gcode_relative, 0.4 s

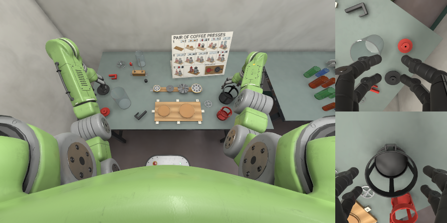R 576 -431 118, -1 0 -100, -54 -84 0, 105, tips 18 -61 147, 18 60 146, -18 60 146, -18 -60 146. L 482 376 260, 0 0 -100, -50 87 0, 31, tips 19 24 147, 18 -23 147, -18 -24 147, -18 24 146. Base. Head 0 66. Camera 93 0 852, 40 0 -91, 0 -100 0

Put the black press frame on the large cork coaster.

T1 G91 G1 X-0.2 Y-0.9 Z-15.1 A0.2 B-0.2 C-0.5 S105.1
T2 G91 G1 X0.3 Y-0.4 Z0.0 A0.0 B0.0 C0.0 S31.6
